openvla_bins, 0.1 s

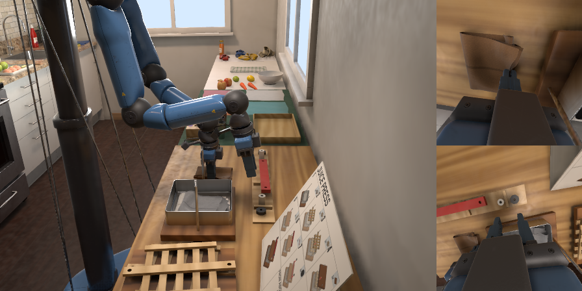R 103 75 1214, 23 90 38, -12 41 -90, 35. L -25 109 1448, 5 87 50, -18 50 -85, 4. Base. Camera 709, -3 -92 -40

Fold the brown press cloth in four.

128 128 128 128 128 128 96 128 129 126 124 128 129 43 128 128 128
